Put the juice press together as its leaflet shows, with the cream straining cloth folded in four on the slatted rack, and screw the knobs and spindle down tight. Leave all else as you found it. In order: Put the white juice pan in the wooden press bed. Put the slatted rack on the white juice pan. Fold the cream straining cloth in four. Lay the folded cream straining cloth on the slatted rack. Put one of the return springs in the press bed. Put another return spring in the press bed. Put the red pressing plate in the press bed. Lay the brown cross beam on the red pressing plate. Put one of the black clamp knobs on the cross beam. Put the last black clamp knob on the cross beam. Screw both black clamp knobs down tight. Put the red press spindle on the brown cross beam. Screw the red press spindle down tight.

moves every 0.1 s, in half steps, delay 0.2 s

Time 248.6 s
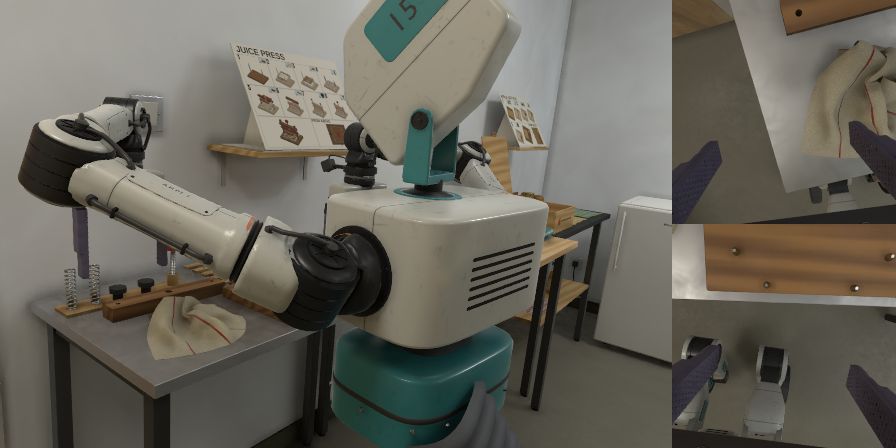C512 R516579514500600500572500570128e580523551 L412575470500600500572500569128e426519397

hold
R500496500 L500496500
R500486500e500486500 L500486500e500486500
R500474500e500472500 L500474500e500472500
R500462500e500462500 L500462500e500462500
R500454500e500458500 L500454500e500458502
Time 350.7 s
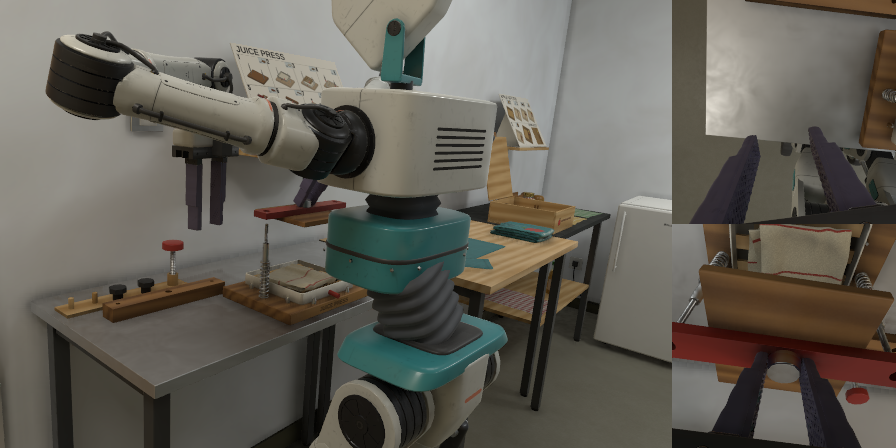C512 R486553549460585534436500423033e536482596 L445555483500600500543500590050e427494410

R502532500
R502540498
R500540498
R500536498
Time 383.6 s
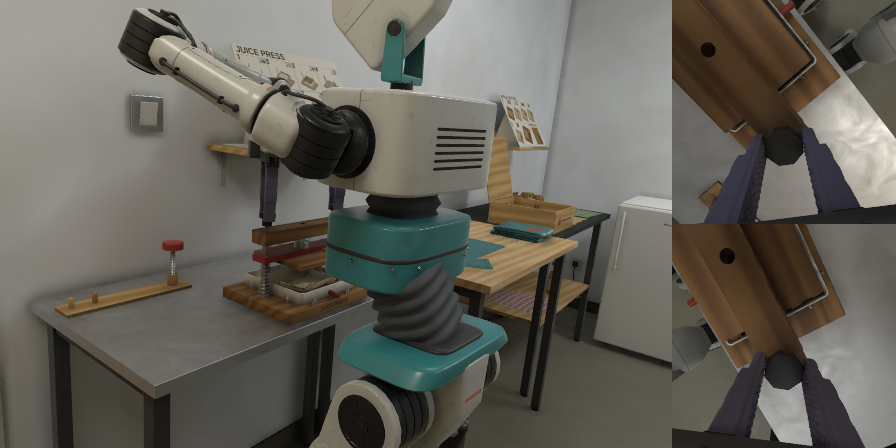C512 R506560572500600500479500598036e569498612 L468559526500600500527500404036e426477466

R500506500498590500500 L500504500500586500500
R500506500500590500500 L500506500500586500500
R500504500500592500500 L500506500500586498500
R500506502500592500500 L502506500500586498500
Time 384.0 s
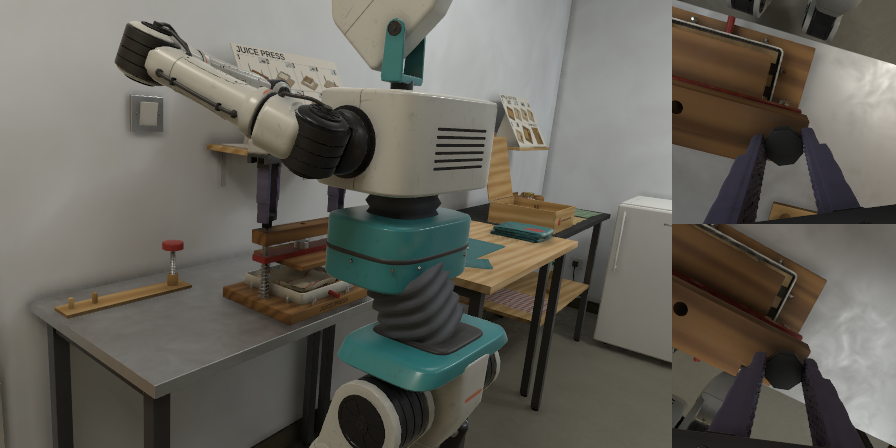C512 R506560572500600500543500591036e569497612 L468560526500600500465500406036e424482466

R500506502500590500500 L502506500500586500500
R500504502500590500500 L500506500500586498500
R500504502500592500500 L500504500500586498500
R500504502500592500500 L500504500500586500500
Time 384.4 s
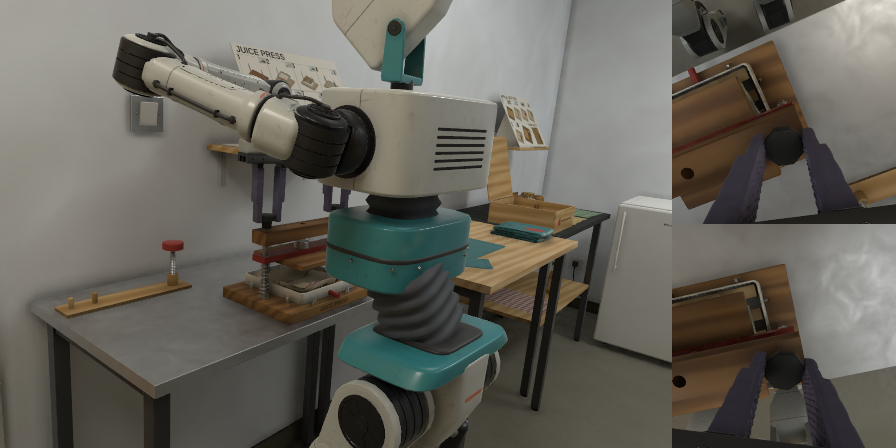C512 R505561572500600500594500534036e569496611 L468560526499600500411500455036e422488467

R502506502500590500500 L500504500500586500500
R502506502500590500500 L500506500498586500500
R502504502500592500500 L500504500498586500500
R502504502500592500500 L500504500500586500500
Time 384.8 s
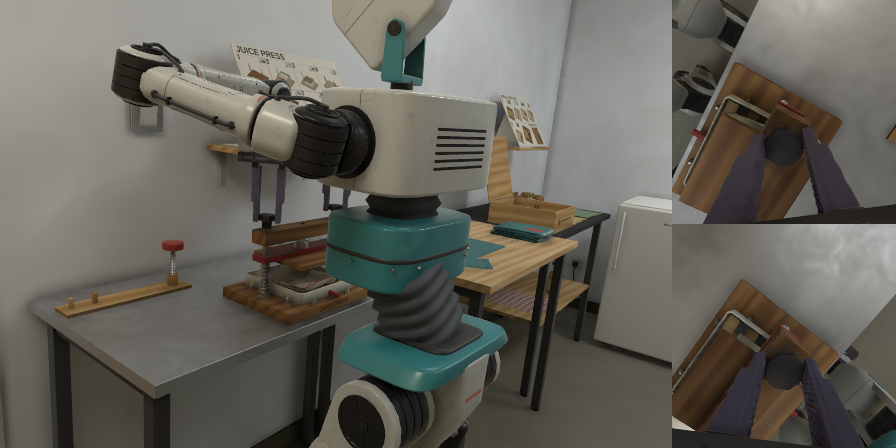C512 R505561572500600500594500467036e569495611 L468560526500600500402500520036e421492467

R502506502500592500500 L500506500500586500500
R502506502500590500500 L500506500498586500500
R502506500500590500500 L500504500498586500500
R502506500500592500500 L500504500500586500500
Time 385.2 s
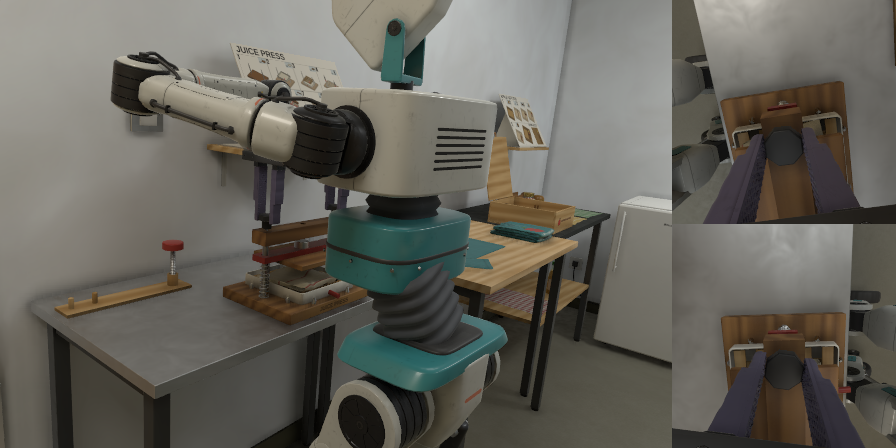C512 R505561572500600500551500414036e569495611 L468560526500600500435500576036e421496468

R502506500500592500500 L500506500500586500500
R502504500500590498500 L500506500498586500500
R502504500500590498500 L500506500498586500500
R502506500500592498500 L500504500500586500500
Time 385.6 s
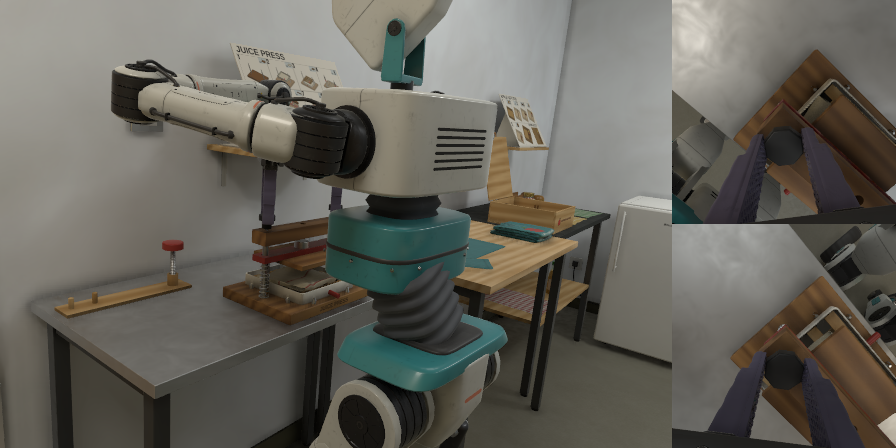C512 R505561572499600500492500400036e570494611 L468560526500600500488500599036e420498468

R502506500500592500500 L500504500500586500500
R502506500500590500500 L500504500498588500500
R502506500500590498500 L500506502500588500500
R502504500500590498500 L500506502500586500500
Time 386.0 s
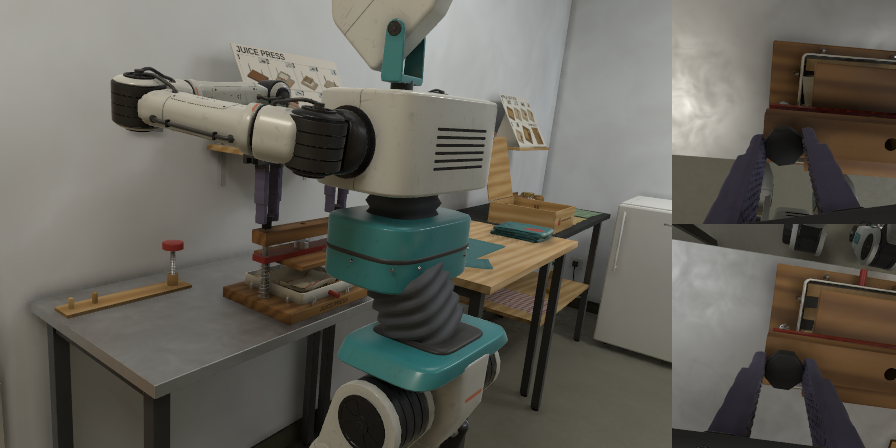C512 R505561572499600500430500429036e570492611 L468560526500600500552500586036e420501469

R502506500498590500500 L500506502500586500500
R502506500498592500500 L500504502500586500500
R502506500500592498500 L500504502500586500500
R500506500500590498500 L500504502500586500500
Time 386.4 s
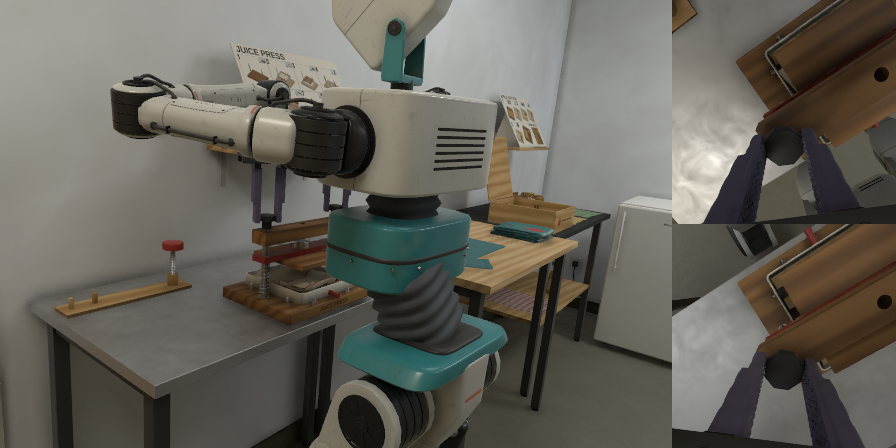C512 R505561572499600500401499489036e570491610 L468560526500600500594500535036e420504469

R500504500500576500500 L500504502500572500500
R500504500498540500500 L500504502500538500500
R500504500498512500500
hold
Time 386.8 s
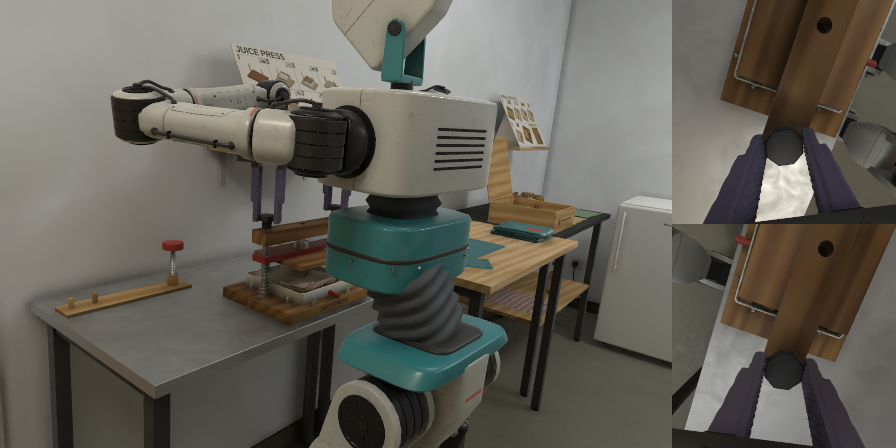C512 R506561572500600500416500555036e570490610 L468561526500600500596500471036e420507470

hold
R500500500500500500500 L500500500500500500500
hold
hold
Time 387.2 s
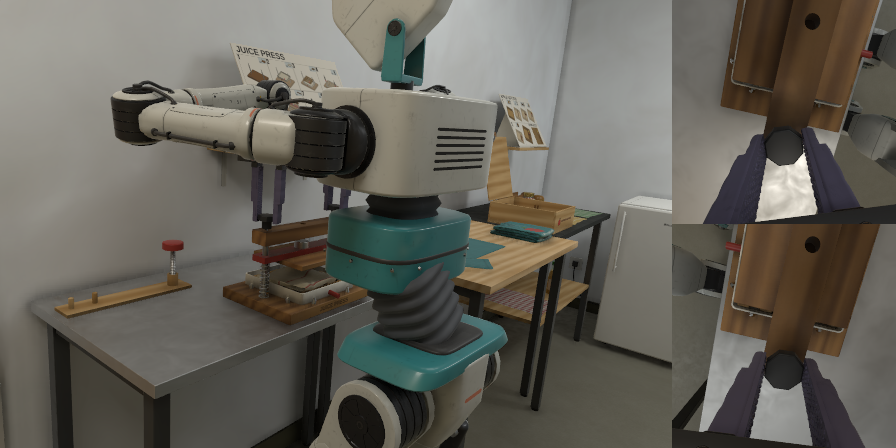C512 R506561572500600500418500557036e570490610 L468561526500600500595500469036e420507470

hold
R500502500500498500513 L500502502500496500513
R500504500500488500500 L500504502500488500500
R500504500500452498500 L500504500500452500500
R500504500500414498500 L500504500500414500500
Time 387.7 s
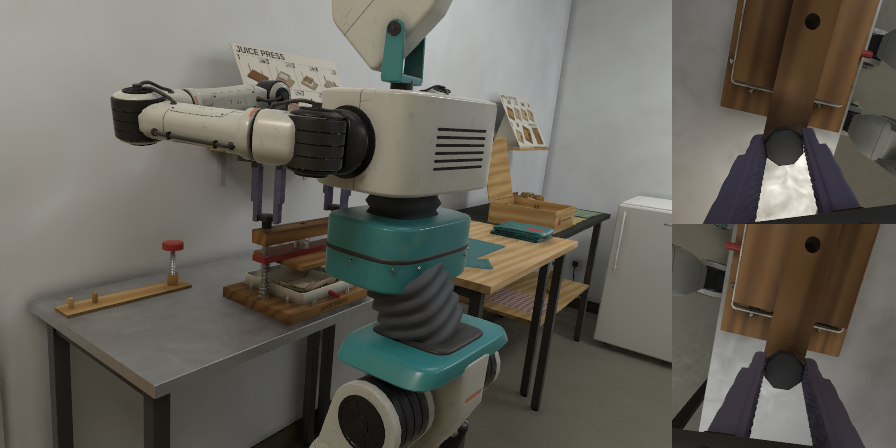C512 R506561572500600500417500556036e570490610 L468561526500600500595500470036e420507470

R500504500500396500500 L500502500500396500500
R500500500500392500500 L500500500500392500500
R500500500500390500500e500508502 L500500500500390500500
R500500500498390500500 L500500500500390500500
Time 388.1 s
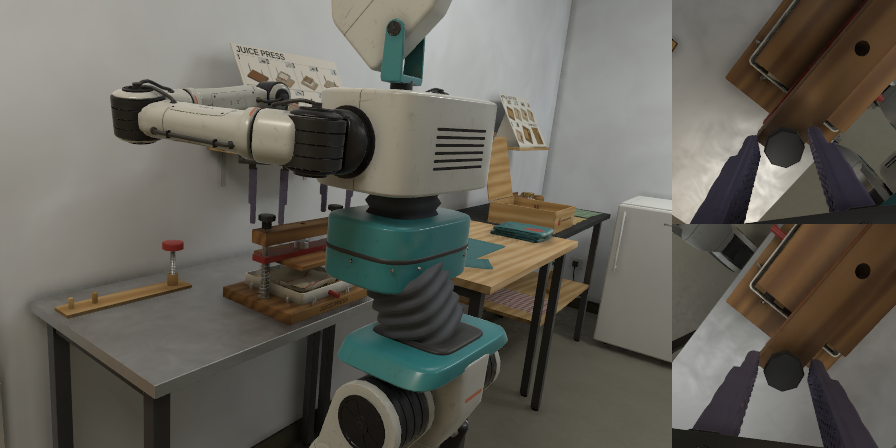C512 R505561572500600500400500504049e570492611 L468561526500600500597500525049e420506470

R500500500500390500500 L502500500500392500500e500484498
R500502500500390500500 L502500500500392500500
R500502500500392500500 L500500500500390500500
R500500500500392500500 L500502500500390500500
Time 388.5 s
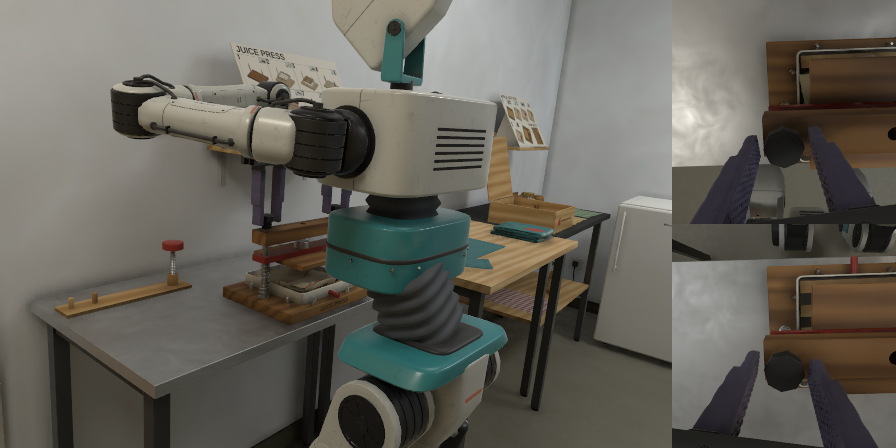C512 R506561572500600500431500427049e569495611 L468561526500600500546500589049e420503469

R500500500500390500500e502506500 L500500500500390500500e500486498
R500500500500390500500 L500498500500390500500
R500498500498390500500 L500500500500390500500
R500500500498390500500 L500500500500392500500e501480494
